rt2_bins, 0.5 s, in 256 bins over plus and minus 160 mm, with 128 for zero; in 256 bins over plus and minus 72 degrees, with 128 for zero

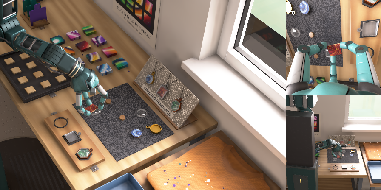R 259 -265 72, 18 -24 -95, -85 44 -27, 40, tips 0 -28 152, 25 14 152, -25 14 152. Base. Camera -185 -1383 1300, 36 62 -69, 90 -44 7

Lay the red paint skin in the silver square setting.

0 59 83 114 151 143 119 212 128 128 128 128 128 128 128 128 128 128 128 128
